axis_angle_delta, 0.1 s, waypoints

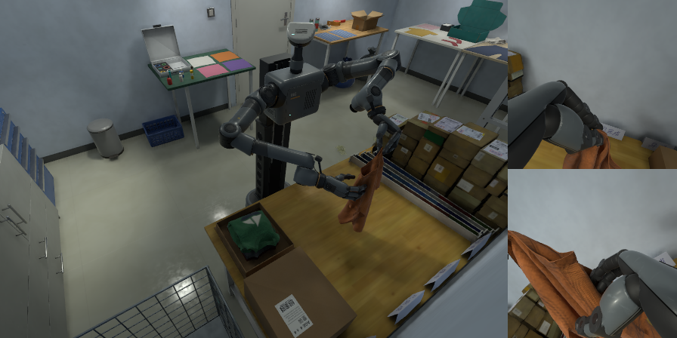R 636 -115 340, 17 97 -15, 99 -17 0, 49, tips 16 14 123, 27 80 125, 6 80 124, -16 80 121. L 657 -62 502, 38 -60 -70, -84 -54 0, 0, tips 16 -37 125, 24 -51 125, 6 -49 125, -13 -48 121. Base. Camera 1048 -860 1103, -63 38 -68, 52 85 0

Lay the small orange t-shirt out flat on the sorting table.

right position: 0.2 0.8 -0.1; rotation: 0.00 0.23 0.97 0.6; gripper: 4.9; thumb: 0.0 0.1 0.0; index: 0.0 0.0 0.0; middle: 0.0 0.0 0.0; ring: 0.0 0.0 0.0
left position: -0.1 0.0 0.1; rotation: 0.67 0.33 -0.67 0.5; thumb: 0.5 -3.4 -1.5; index: -0.2 2.0 -0.9; middle: 0.0 1.0 -0.5; ring: 0.0 -0.1 0.0
base: 0.0 0.0 0.0
